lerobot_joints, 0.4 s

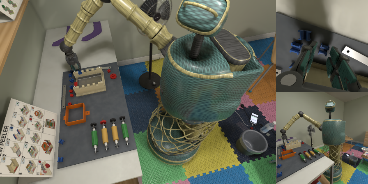R joints 134 28 2 91 -29 -44 88, 781 -469 58, 0 1 -100, -100 -7 0, 35. Torso joints 553. Base. Camera 434 568 1012, -9 -58 -81, -98 20 -4
{"j1.pos": 133.9, "j2.pos": 28.4, "j3.pos": 1.5, "j4.pos": 90.8, "j5.pos": -29.3, "j6.pos": -44.1, "j7.pos": 87.9, "grip.pos": 31, "t1.pos": 553.4, "forward.pos": 0.0, "left.pos": 0.0, "turn_left.pos": 0.0}

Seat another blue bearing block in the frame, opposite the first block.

{"j1.pos": 132.4, "j2.pos": 28.4, "j3.pos": 1.1, "j4.pos": 91.1, "j5.pos": -29.1, "j6.pos": -42.1, "j7.pos": 88.2, "grip.pos": 31, "t1.pos": 553.4, "forward.pos": 0.0, "left.pos": 0.0, "turn_left.pos": 0.0}
